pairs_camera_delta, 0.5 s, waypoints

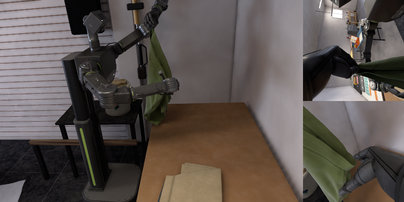R 89 -87 1325, -42 17 89, 83 -32 46, 81, tips 12 -11 103, 18 85 106, 3 89 105, -11 91 102, -23 86 87. L 3 -416 1331, 21 93 -29, 91 -8 40, 0, tips 14 -39 102, 16 -48 106, 4 -43 104, -10 -41 102, -23 -42 92. Base. Camera 888, -8 -90 -43

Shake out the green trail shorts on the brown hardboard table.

R: position x=-12 y=+2 z=+20 rotation rx=+0.9 ry=+0.1 rz=+2.4 thumb thumb_x=+0 thumb_y=+0 thumb_z=+0 index index_x=+0 index_y=+3 index_z=-2 middle middle_x=+0 middle_y=+0 middle_z=+0 ring ring_x=+0 ring_y=-2 ring_z=+0 little little_x=+0 little_y=+1 little_z=+0 | L: position x=+0 y=+0 z=+0 thumb thumb_x=+1 thumb_y=-14 thumb_z=-7 index index_x=+0 index_y=+13 index_z=-5 middle middle_x=+0 middle_y=+4 middle_z=-2 ring ring_x=+0 ring_y=-1 ring_z=+0 little little_x=+0 little_y=+0 little_z=+0
